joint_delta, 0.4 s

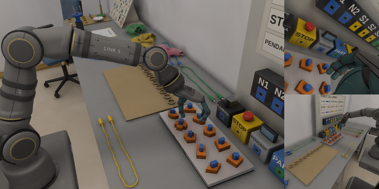R joints -24 18 -35 95 -13 38 38, 553 -94 165, 0 -1 -100, 80 -60 1, 40, tips 13 13 104, 20 66 105, 5 66 105. Torso joints 525. Base. Camera 250 -577 635, 25 79 -56, 93 -35 -7

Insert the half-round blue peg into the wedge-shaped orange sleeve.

R515439521552512476415501t500500500i500500500m500500500 B500500500
